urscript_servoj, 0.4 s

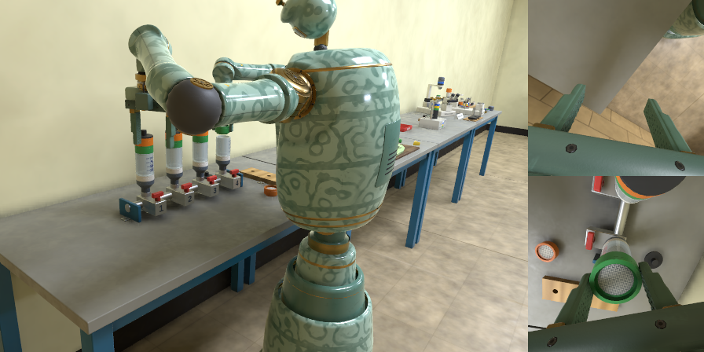R joints 99 37 -87 99 -127 113 99, 503 -166 241, 0 0 -100, 96 27 0, 55. L joints 131 92 -102 130 -128 136 -90, 323 404 317, 0 0 -100, -98 -21 0, 74. Torso joints 295. Base. Camera -330 1117 542, 43 -85 -30, -88 -47 5
servoj([1.7247, 0.6484, -1.5193, 1.7310, -2.2137, 1.9783, 1.7289]) # right
rq_move(127) # right
servoj([2.2888, 1.6119, -1.7716, 2.2607, -2.2422, 2.3724, -1.5631]) # left
rq_move(84) # left
set_torso([0.295])
set_base([0.000, 0.000, 0.0000])

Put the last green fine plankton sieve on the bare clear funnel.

servoj([1.7098, 0.6635, -1.5230, 1.7329, -2.2193, 1.9629, 1.7232]) # right
rq_move(136) # right
set_base([0.000, 0.000, 0.0002])
